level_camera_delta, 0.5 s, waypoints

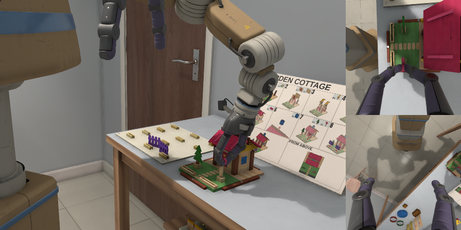R -43 31 436, 0 100 0, 34 0 94, 126, tips 0 -74 146, 0 74 147. L 143 353 814, -22 95 22, 81 6 59, 0, tips 0 8 144, 0 -7 146. Base. Camera 417, 1 28 96, 100 -3 0

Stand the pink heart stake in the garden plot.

R500500500 L500503500500500500500t500476485i500537474 B500500500
